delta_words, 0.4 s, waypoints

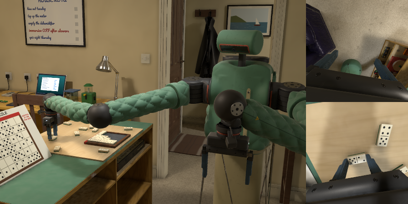R -579 613 1785, 0 100 0, 22 0 98, 53. L 213 410 855, 0 100 0, -93 0 36, 110. Base. Camera 652, 0 22 98, 100 -1 0

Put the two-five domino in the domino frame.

R right 53 up 35 away 11 cw 1 close 8 L right 1 tipaway 0 B500500500
